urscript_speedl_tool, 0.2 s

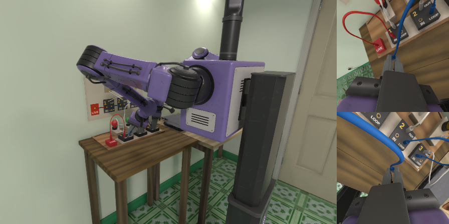R -75 392 1016, -16 95 25, -8 -27 96, 10. L -192 387 904, -49 79 38, 87 47 15, 10. Base. Camera 498, 1 29 96, 100 -3 0

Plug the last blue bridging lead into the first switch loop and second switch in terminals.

speedl(in_tool([0.079, 0.031, -0.025, -0.01, 0.43, 0.49]), a=5) # right
rq_move(255) # right
speedl(in_tool([0.088, -0.013, 0.010, -0.21, 0.22, -0.44]), a=5) # left
rq_move(255) # left
set_base([0.000, 0.000, 0.00])
